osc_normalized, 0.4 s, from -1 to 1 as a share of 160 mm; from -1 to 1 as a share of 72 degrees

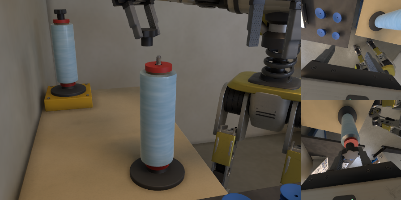R 393 -235 375, 10 41 -91, -97 24 0, 45. L 447 49 382, 0 0 -100, -71 -71 0, 93. Base. Camera 968 138 470, -79 -50 -36, -53 85 0

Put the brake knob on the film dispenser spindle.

[0.008, 0.035, -0.007, 0.000, 0.000, 0.000, 0.41, 0.000, 0.000, 0.000, 0.000, 0.000, 0.000, -0.69, 0.000, 0.000, 0.000]
